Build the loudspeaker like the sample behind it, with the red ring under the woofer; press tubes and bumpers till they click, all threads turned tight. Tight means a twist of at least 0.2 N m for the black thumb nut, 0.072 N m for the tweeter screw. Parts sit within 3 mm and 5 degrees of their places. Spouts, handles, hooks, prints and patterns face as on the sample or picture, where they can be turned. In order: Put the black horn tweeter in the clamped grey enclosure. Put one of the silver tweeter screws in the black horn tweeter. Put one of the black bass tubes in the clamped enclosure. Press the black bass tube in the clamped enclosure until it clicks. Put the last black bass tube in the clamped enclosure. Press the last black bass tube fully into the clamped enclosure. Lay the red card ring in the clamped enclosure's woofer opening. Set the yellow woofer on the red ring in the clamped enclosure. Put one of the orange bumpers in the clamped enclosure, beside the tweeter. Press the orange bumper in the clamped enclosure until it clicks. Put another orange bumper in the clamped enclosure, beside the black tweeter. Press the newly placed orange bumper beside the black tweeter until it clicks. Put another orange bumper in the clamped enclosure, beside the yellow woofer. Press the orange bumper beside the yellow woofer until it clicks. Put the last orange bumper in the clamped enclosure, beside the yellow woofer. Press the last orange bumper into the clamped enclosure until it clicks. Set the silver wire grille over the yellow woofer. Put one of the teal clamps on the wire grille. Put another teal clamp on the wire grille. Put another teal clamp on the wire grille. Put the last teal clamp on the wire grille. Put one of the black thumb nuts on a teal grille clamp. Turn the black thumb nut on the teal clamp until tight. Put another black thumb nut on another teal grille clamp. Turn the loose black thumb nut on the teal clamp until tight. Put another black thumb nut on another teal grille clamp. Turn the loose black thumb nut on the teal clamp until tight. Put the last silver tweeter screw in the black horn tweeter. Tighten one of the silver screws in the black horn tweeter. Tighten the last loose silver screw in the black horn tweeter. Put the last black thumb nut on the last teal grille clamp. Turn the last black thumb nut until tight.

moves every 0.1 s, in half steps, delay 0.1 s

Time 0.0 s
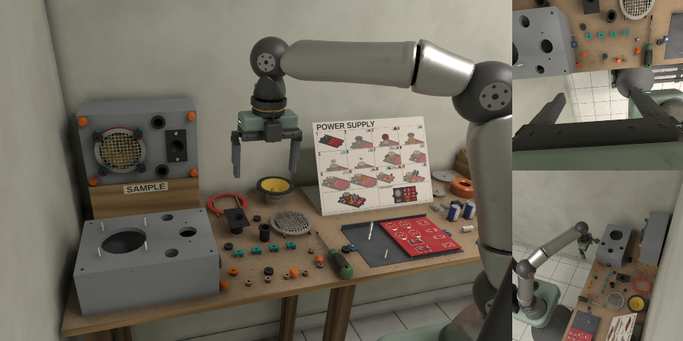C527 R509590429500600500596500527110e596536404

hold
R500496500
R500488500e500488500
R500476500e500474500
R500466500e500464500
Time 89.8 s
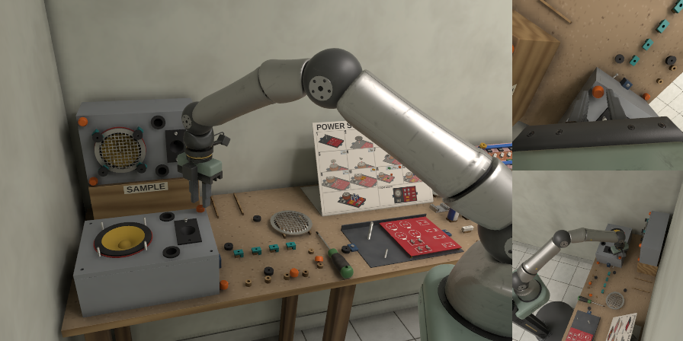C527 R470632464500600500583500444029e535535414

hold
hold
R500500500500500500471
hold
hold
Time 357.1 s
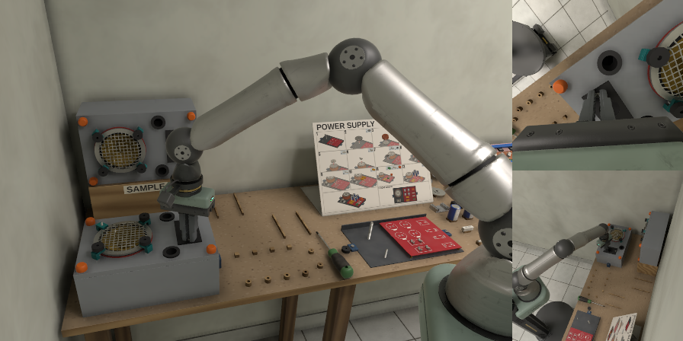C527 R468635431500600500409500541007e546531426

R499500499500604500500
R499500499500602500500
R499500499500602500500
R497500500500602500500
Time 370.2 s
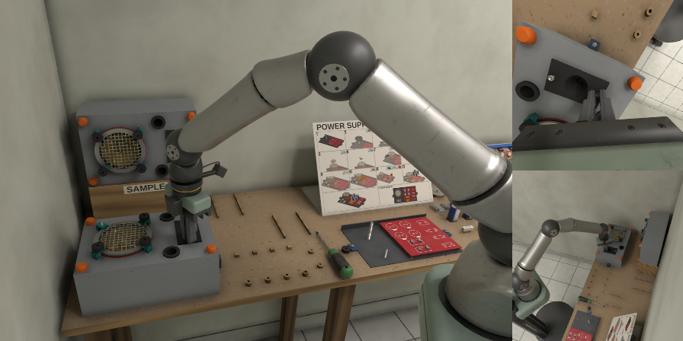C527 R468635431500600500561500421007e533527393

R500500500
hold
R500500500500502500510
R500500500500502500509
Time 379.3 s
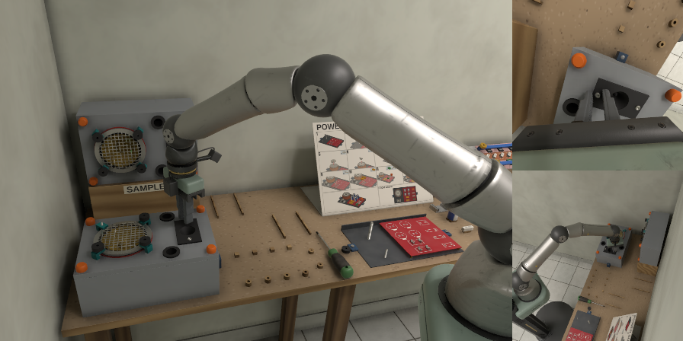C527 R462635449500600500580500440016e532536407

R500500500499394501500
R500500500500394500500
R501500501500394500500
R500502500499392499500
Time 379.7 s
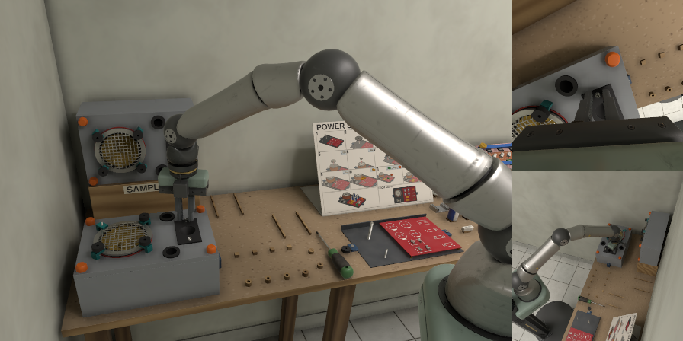C527 R462634450500600500600500508016e534535411

R500500500499394499500
R500500500500394500500
R500500500500394500500
R500500500500394500500
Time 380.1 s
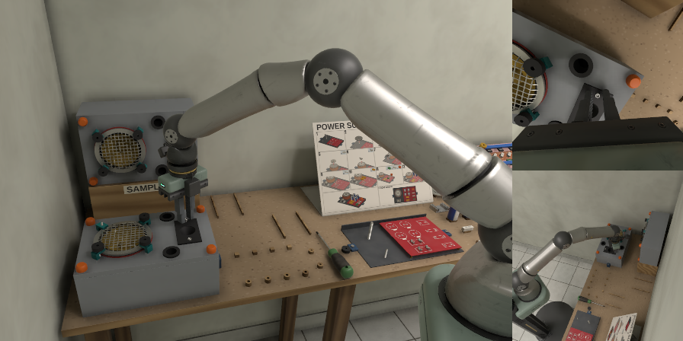C527 R462634449500600500561500579016e537536417

R500502500500394500500
R500500500500394500500
R500500500500394500500e516508532
R500500500500394500500
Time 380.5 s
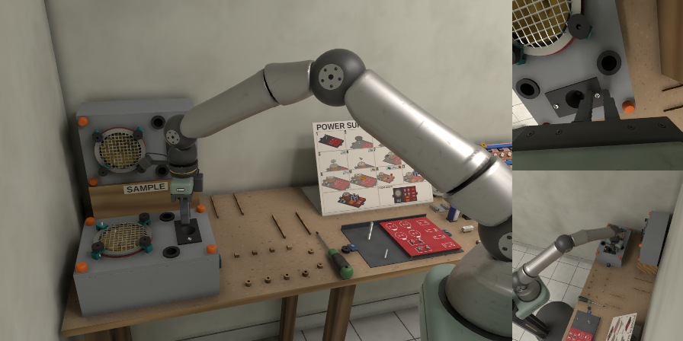C527 R462634449500600500474500596016e540537424

R500500500500394500500
R499500499500394500500
R500500500500394500500
R500500500500394500500
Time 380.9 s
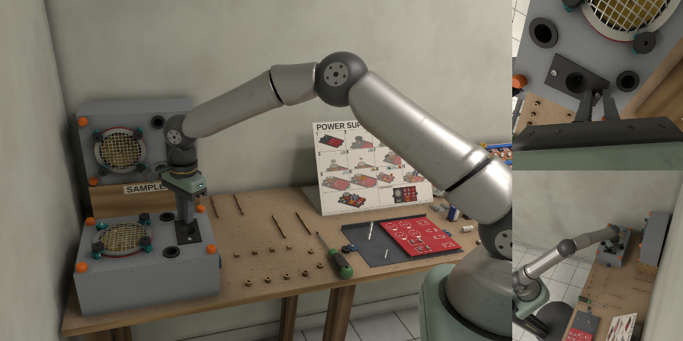C527 R462634449500600500411500546016e543540430

R500500500500394500500
R500502500500394500500
R501500501500394500500
R501500501500394500500
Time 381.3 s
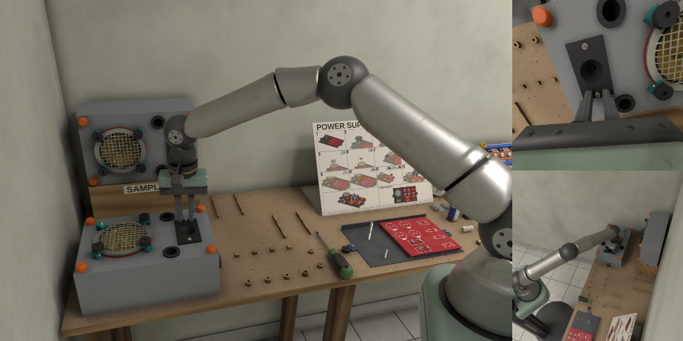C527 R462635449500600500406500466016e545542434

R500500500500394500500
R500500500500394500500e511520523
R499500499500402500500
R500500500500440500500
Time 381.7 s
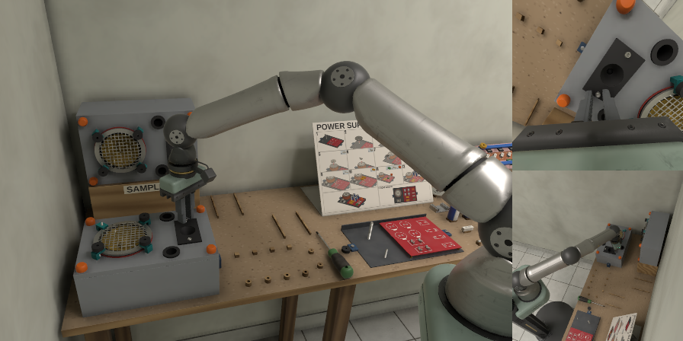C527 R462634449500600500460500408016e547546439

R501500499500480500500
hold
hold
R500500500500500500484
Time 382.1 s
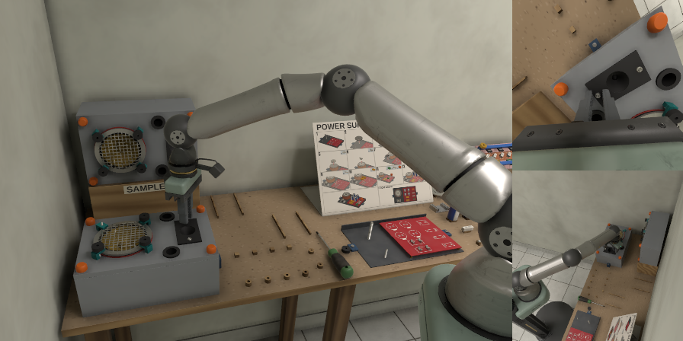C527 R463634449500600500477500403016e548546439

hold
R499500501
hold
R499500501500508500500
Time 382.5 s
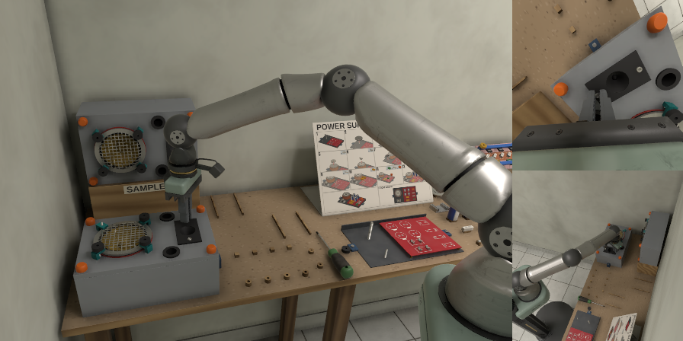C527 R463634449500600500477500403007e548547439

R499500501500546500500
R499500501500586500500
R499500501500604500500
R499500501500608500500
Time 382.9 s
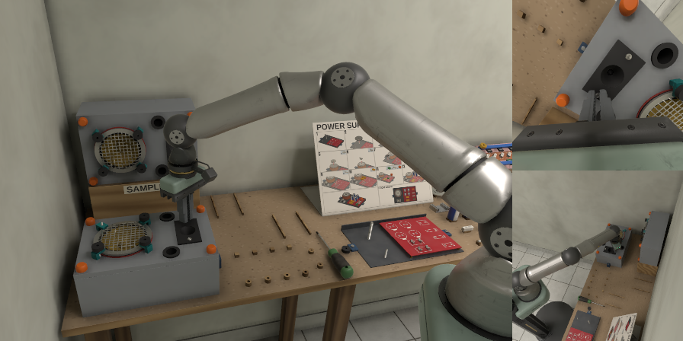C527 R462634449500600499430500429007e546544436

R499500501500608500500
R500500503501608499500
R500500503503608500500e492488483
R500500503503608500500
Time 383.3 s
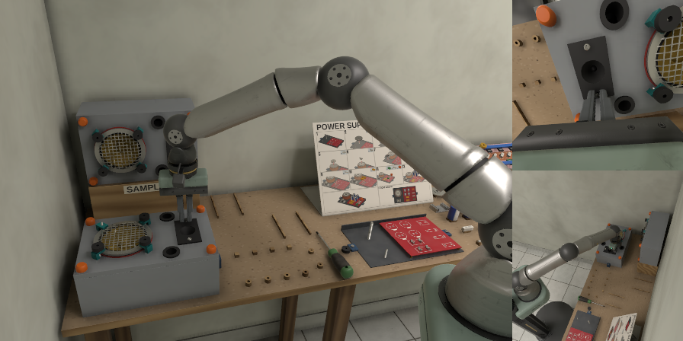C527 R462634449500600500400500504007e544541432

R501500501500608500500
R501502501500608500500
R501502501501606499500
R501502501501606499500
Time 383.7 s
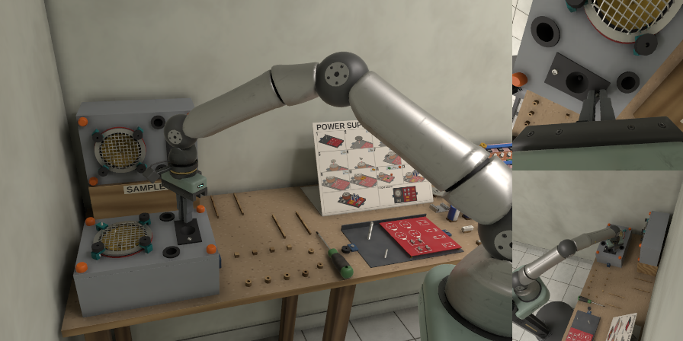C527 R462635449499600500435500576007e542538427

R501502501500608500500
R501502501500608500500
R501502501499606499500
R503502500499606499500
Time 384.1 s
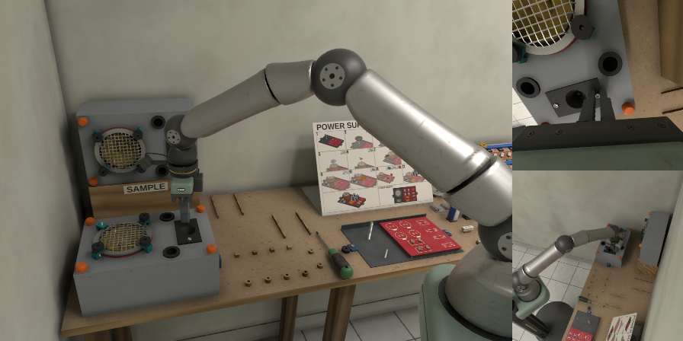C527 R462635449499600500502500600007e540537422

R503502500501606499500
R503502500501606499500
R503502500499606499500
R501502499499606499500
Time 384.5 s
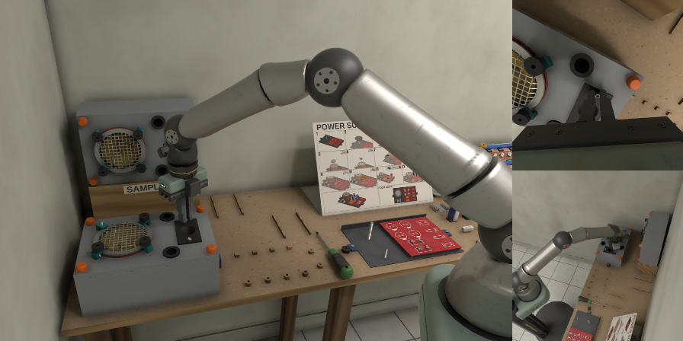C527 R462635449500600500581500559007e536536415

R501502499500606500500
R501502499500606500500e489500480
R501502499499606499500
R501502499499606499500
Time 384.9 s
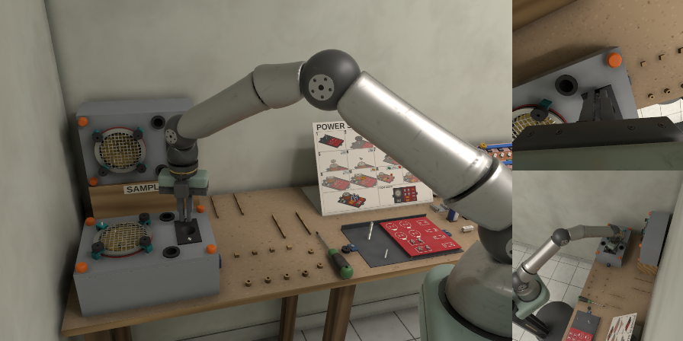C527 R462635449500600500598500480007e533536410

R500502500501606499500
R500502500501606499500
R500502500500606500500
R500502500500606500500
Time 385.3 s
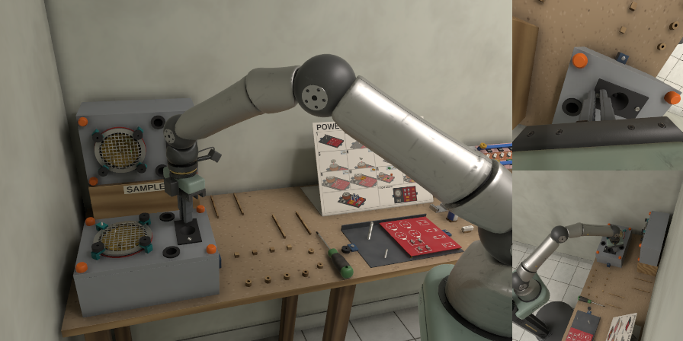C527 R462635449500600500552500415007e530537404

R500502500500606500500
R500502500500606500500
R500502500501606499500
R499502501501598499510
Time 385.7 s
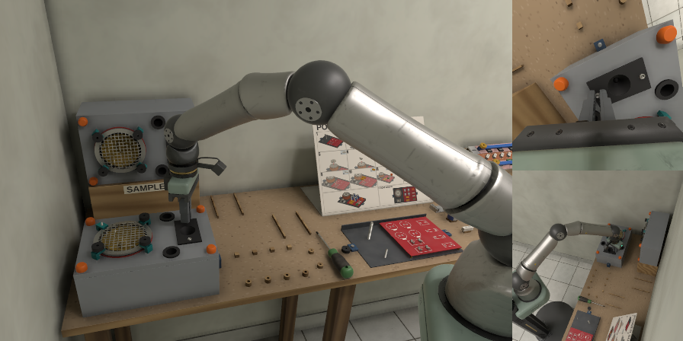C527 R463635449500600500473500404007e527539398

R499502501500562500509
hold
hold
hold
